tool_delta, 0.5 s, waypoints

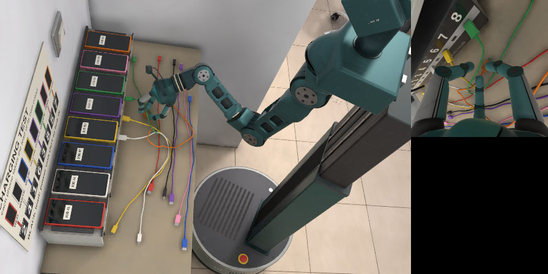R -6 1178 730, -47 87 -16, 82 50 27, 26, tips 0 -21 153, 19 11 153, -19 11 153. Base. Camera 1228, 15 87 47, 99 -17 0

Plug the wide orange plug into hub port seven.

R500500509500500500501t500501500i500500500m500500500 B500500500
